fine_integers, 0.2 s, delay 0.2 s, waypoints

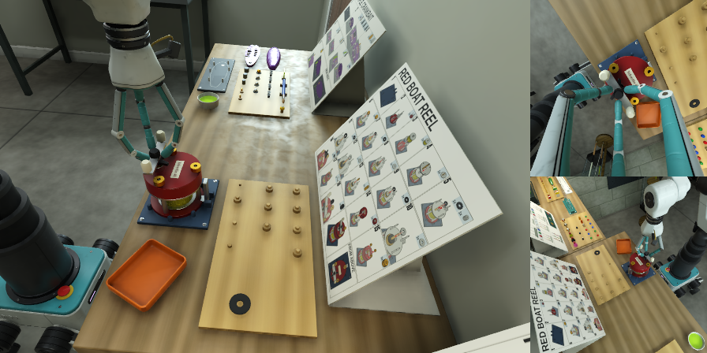R 437 -6 140, 0 0 -100, 50 -86 0, 26, tips 0 -20 200, 17 10 200, -17 9 199. Base. Camera 662 -470 530, -2 73 -68, 99 8 6
43708,-627,13951,-30300,-8173,1,2579,0,-1962,19960,1650,990,19986,-1662,926,19939,0,0,0

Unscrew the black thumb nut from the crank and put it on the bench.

43703,-650,14044,-30282,-8243,-35,1357,0,-1462,19960,1150,690,19986,-1079,629,19942,3,-16,2
